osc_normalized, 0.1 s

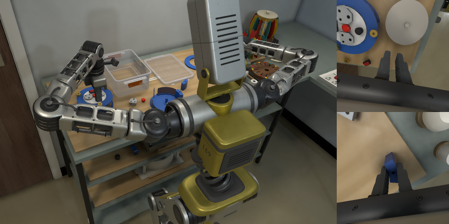R 398 -399 869, 0 0 -100, -35 -94 0, 17. L 372 311 982, 0 0 -100, -100 -2 0, 12. Base. Camera -514 495 1705, 65 -37 -66, -44 -89 7

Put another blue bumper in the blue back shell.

[0.000, 0.000, 0.000, 0.000, 0.000, 0.000, 1.00, 0.000, 0.000, 0.000, 0.000, 0.000, 0.000, 0.78, 0.000, 0.000, 0.000]
